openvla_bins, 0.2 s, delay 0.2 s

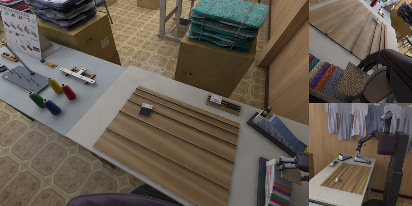R 485 246 498, -1 61 79, -84 -44 33, 55, tips 13 5 105, 20 71 105, 5 73 105, -8 35 47, -18 35 43. Base. Head 15 54. Camera 1435, 0 -58 -81

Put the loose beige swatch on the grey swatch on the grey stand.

128 129 129 128 128 128 126 128 128 128 128 128 128 128 128 128 128 128 128 128 128 128 128 128 128 128 128
